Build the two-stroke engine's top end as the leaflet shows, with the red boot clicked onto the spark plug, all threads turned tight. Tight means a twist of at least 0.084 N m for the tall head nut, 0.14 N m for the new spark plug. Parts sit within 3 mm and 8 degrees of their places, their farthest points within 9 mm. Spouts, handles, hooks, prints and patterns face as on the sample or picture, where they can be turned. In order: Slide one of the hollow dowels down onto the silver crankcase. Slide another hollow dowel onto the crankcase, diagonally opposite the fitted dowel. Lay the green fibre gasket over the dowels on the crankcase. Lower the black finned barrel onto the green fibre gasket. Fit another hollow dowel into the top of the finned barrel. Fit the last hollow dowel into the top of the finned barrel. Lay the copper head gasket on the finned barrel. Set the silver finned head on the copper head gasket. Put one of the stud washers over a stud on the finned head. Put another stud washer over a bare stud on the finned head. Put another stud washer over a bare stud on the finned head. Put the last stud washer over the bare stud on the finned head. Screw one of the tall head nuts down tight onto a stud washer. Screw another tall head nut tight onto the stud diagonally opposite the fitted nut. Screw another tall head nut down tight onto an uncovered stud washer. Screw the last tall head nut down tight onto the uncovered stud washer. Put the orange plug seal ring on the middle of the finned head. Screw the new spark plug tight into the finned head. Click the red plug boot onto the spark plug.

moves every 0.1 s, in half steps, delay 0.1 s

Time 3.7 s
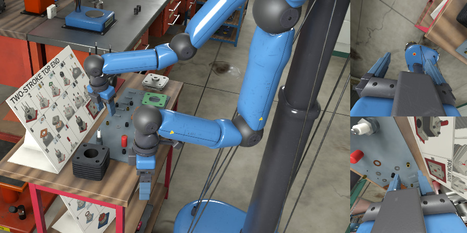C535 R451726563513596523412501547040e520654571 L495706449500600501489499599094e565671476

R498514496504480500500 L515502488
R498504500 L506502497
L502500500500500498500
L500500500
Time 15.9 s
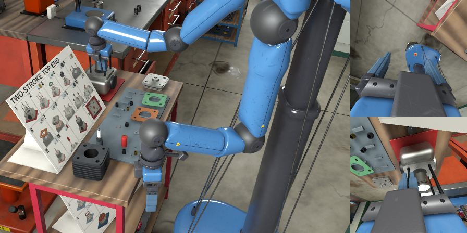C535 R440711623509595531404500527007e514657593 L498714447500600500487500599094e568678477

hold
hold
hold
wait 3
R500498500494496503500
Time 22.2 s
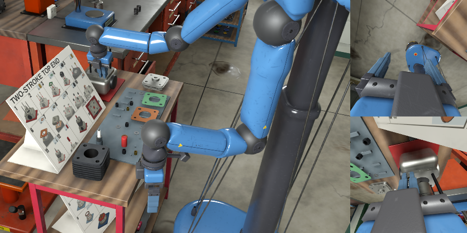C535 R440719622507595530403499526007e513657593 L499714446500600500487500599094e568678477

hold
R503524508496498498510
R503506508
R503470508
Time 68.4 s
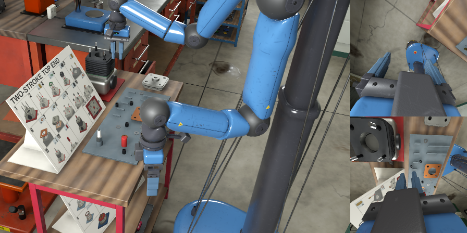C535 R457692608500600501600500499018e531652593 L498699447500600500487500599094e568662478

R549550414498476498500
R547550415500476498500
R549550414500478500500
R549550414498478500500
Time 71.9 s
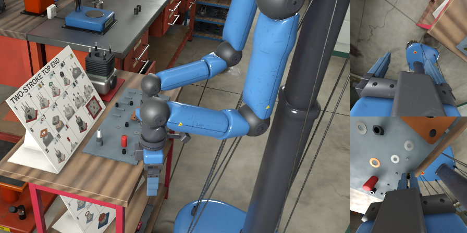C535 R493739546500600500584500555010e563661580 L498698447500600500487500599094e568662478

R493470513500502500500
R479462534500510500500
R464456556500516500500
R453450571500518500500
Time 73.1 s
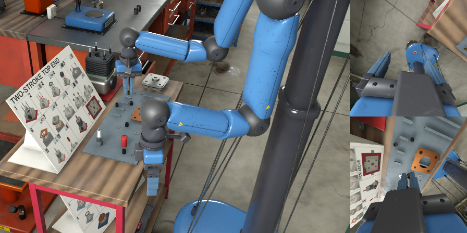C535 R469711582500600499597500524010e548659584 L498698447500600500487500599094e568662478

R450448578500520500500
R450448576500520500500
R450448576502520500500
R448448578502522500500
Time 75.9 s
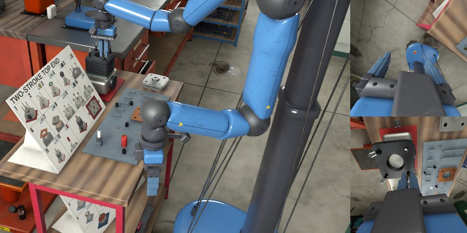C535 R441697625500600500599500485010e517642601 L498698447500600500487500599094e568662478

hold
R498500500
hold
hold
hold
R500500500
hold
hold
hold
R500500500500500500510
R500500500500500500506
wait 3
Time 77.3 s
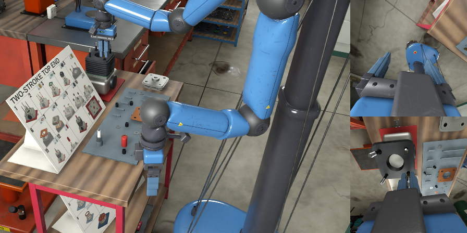C535 R441697625500600500599500485014e517642601 L498698447500600500487500599094e568662478

hold
R500498500
R500494500
R500490500
R502486500
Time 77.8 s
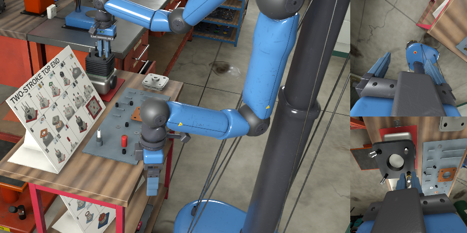C535 R441696625500600500599500485016e517642601 L498698447500600500487500599094e568662478

R502486502
hold
R500498500
R500500500500500502493
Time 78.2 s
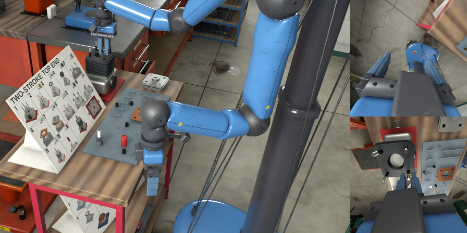C535 R441694625500600500599500485016e517642601 L498698447500600500487500599094e568662478

hold
hold
hold
hold
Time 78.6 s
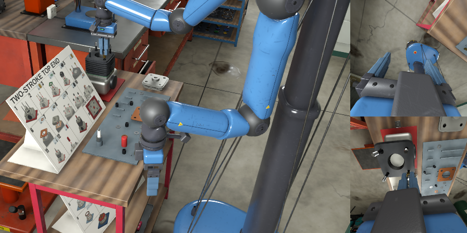C535 R441694625499600500599501485009e517642601 L498698447500600500487500599094e568662478

hold
R500510500
R500522500
R500528500
R502536500
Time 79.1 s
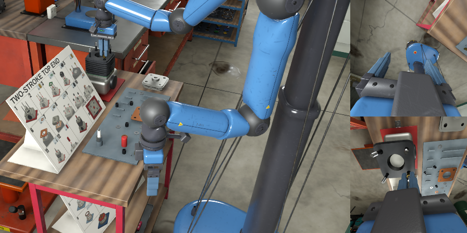C535 R441696625499600500599501485009e517642601 L498698447500600500487500599094e568662478

R502546500
R502550500
R502540498
hold
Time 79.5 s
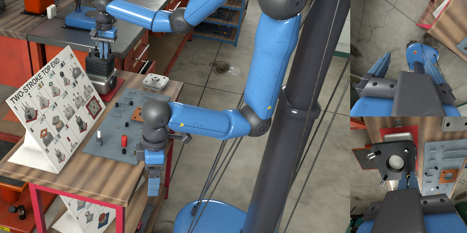C535 R440700625498600501599502485009e517642601 L499698446500600500487500599094e569662478

hold
R502512500498500496509
R502492498498500496510
R502456498500498498500
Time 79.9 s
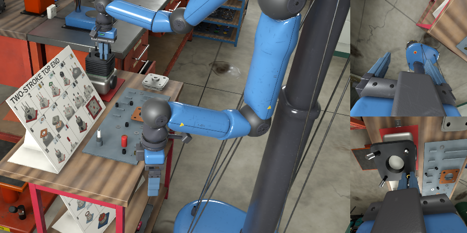C535 R441700625499600500599501485009e517642601 L499698447500600500487500599094e569662478

R503426494500492500500
R518450462500470500500
R532496426500450500500
R539526409500444500500
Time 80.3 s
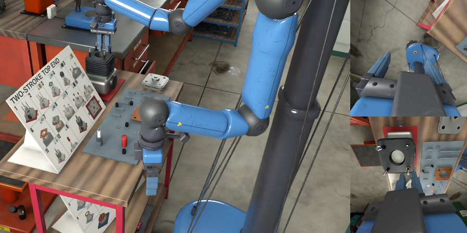C535 R442690622500600500600500496019e518643600 L498698447500600500487500599094e568662478

R537536408500444500500
R537540408500444498500
R537538408500444498500
R537536410498446500500
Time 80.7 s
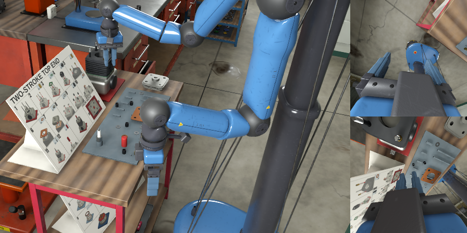C535 R450696602500600500592500538019e528651590 L498698447500600500487500599094e569662477

R539536407498446500500
R539538407500444500500
R539538407500444500500
R539538407500446500500
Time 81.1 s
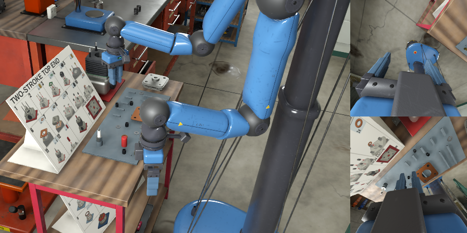C535 R458705581500600500569500573019e538655583 L498698447500600500487500599094e568662478

R537536410498446500500
R537536410498446498500
R537536410500446498500
R537536408500446500500
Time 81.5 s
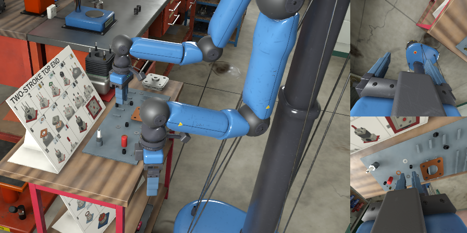C535 R467713561500600500533500595019e545658578 L498698447500600500487500599094e568662478

R537536408498446500500
R539536409498446500500
R537536410498446500500
R535534414500448500500
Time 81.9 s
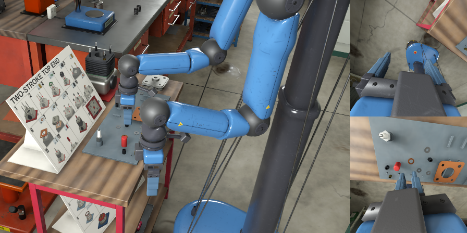C535 R475721541500600500491500600019e547658574 L498698447500600500487500599094e568662478

R530530422500454500500
R522522443498466500500
R514514464498478500500
R506506483
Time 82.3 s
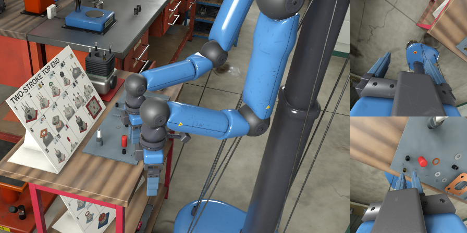C535 R481728524500600501458499591019e547657568 L498698447500600500487500599094e568662478

hold
hold
R500498500500500500500
hold
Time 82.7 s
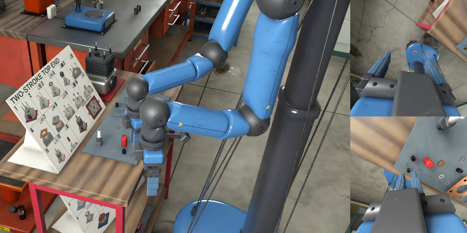C535 R482729522500600500454500589019e547657567 L498698447500600500487500599094e568662478

R500500500
hold
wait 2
R502510500
R502524502
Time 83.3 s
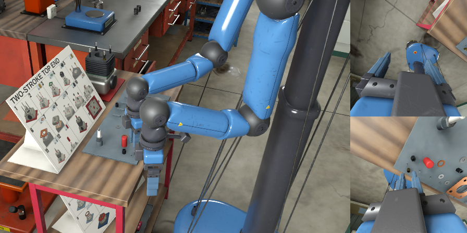C535 R482729522500600500454500589019e547657567 L498698447500600500487500599094e568662478

R502536502
R502542502
R502534500
R502520500
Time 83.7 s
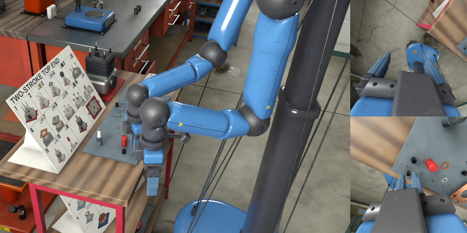C535 R483736522500600500454500589019e546656567 L498698447500600500487500599094e568662478

R502510500
hold
hold
R500498500500500500481
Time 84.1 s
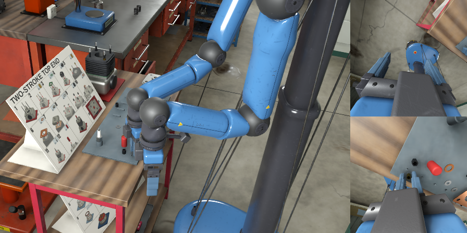C535 R483739522500600500454500589019e545656566 L498698447500600500487500599094e568662478

hold
hold
hold
hold
hold
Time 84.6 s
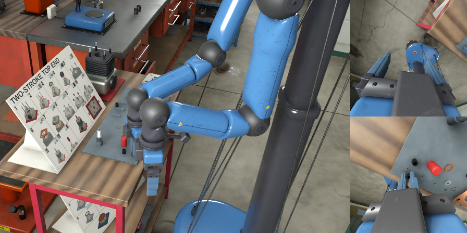C535 R483739522500600500454500589010e545656566 L498698447500600500487500599094e568662478

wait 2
R500484500
R498466504500502500500
R492450519500510500500
R484440538500516498500
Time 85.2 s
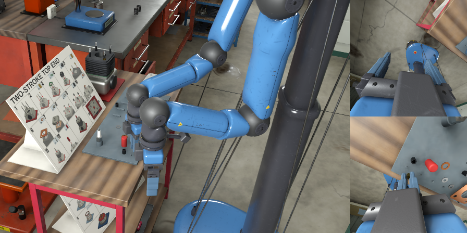C535 R482734523500600500456500590010e546657567 L498699447500600500487500599094e568662478

R474444563500520498500
R466454580500520500500
R461458587500520500500
R461458589502522500500
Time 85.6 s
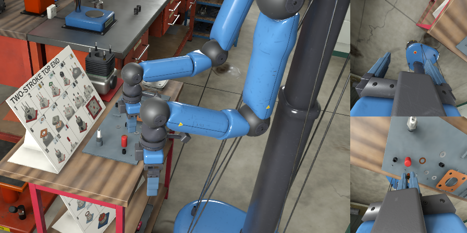C535 R476722537500600499469501595010e548658572 L498698447500600500487500599094e568662478

R463460588502522500500
R463460588502520500500
R461458587502520500500
R461456587502520500500
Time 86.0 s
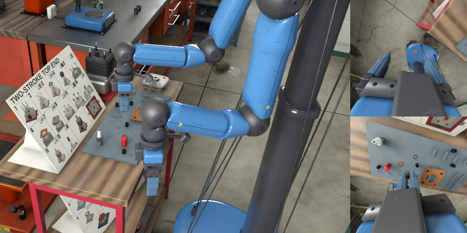C535 R468713557500600500485500599010e546658577 L498698447500600500487500599094e568662478

R461458587500520500500
R461458587500520500500
R461458587502520500500
R463458586502520500500
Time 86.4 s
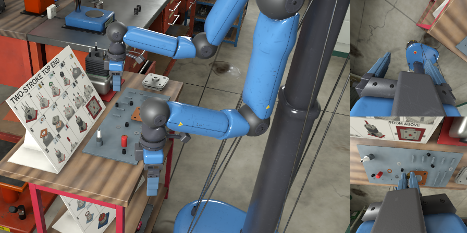C535 R459704576500600499501501600010e539656581 L498698447500600500487500599094e568662478

R463458586500522500500
R461458589500522500500
R461458587502520500500
R463458586502520500500
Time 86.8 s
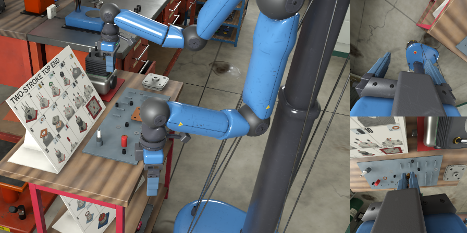C535 R451694595500600499517501599010e530652587 L498698447500600500487500599094e568662478

R461458587500520502500
R461458587500520502500
R463458586502520500500
R463456586502522500500
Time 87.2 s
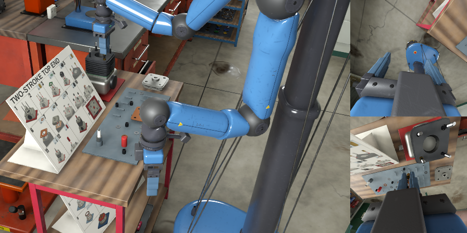C535 R442685615500600500532500595010e519645596 L498698447500600500487500599094e568662478

R461458587500522500500
R461462587500522500500
R463470584500520502500
R468480578502516502500
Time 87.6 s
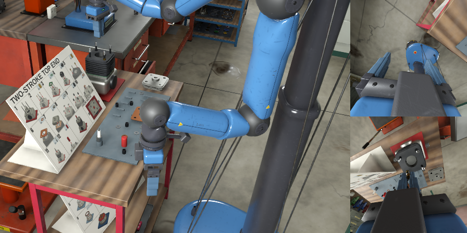C535 R433677634501600500547500588010e509633606 L498698447500600500487500599094e568662478

R476490557502510500500
R484496536500506500500
R492498517500504502500
hold
